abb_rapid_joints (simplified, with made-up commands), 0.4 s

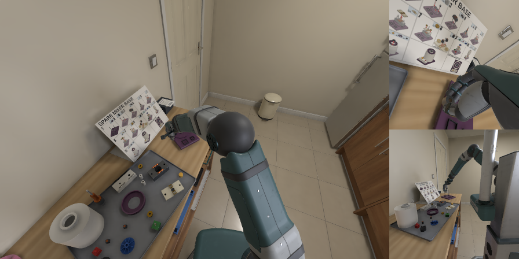R joints -40 40 91 9 1, 556 441 136, 3 3 -100, 77 64 4, 13, tips 16 32 124, 24 60 125, 6 58 125. Torso joints 686. Base. Camera 19 190 780, 69 15 -71, 21 -98 0
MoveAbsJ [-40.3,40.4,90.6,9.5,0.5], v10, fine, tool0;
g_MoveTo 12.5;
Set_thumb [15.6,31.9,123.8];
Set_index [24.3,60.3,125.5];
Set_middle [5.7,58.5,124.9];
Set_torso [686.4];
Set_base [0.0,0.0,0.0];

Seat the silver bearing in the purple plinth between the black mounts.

MoveAbsJ [-35.2,50.2,69.4,20.2,0.6], v300, fine, tool0;
g_MoveTo 0.0;
Set_thumb [16.6,51.9,117.8];
Set_index [22.0,48.8,121.6];
Set_middle [5.7,50.5,121.9];
